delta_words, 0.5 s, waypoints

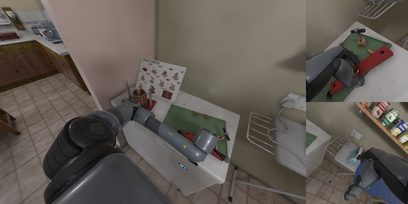R 586 229 -47, 0 100 0, 67 0 75, 96, tips 17 -13 122, 29 106 123, 6 107 125, -18 107 121. L 280 566 253, 0 100 0, -65 0 -76, 44, tips 16 -16 123, 26 -77 125, 6 -77 125, -15 -77 121. Base. Head 42 43. Camera 593, 0 69 73, 100 0 0

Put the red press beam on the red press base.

R right 0 L up 1 tipaway 0 close 13t500494500i499508500m500506500r500505500 B500500500
